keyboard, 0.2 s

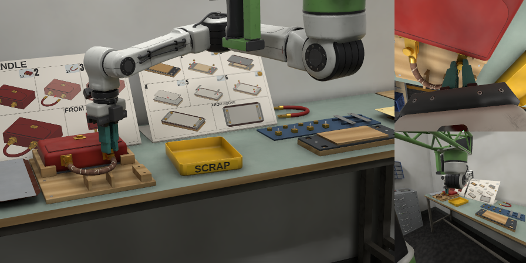R -248 503 1586, 0 100 0, 65 0 76, 14. Base. Camera 563, -1 28 96, 100 4 0

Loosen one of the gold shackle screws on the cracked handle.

> q25 x14
